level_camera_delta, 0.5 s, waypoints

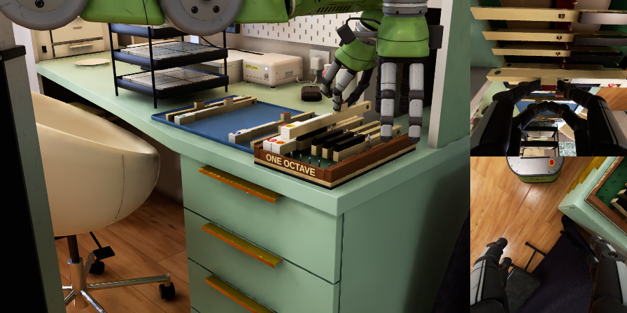R 232 231 765, 0 100 0, 19 0 98, 126, tips 18 -74 147, 18 74 147, -18 74 147, -18 -74 147. L 211 291 1123, -31 89 33, -73 0 -68, 19, tips 19 18 146, 18 -18 146, -18 -5 142, -18 5 142. Base. Camera 407, -1 35 94, 100 3 0

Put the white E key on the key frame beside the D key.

R500500500 L500516500500501500485t500476489i499533483m500518490r500480489 B500500500
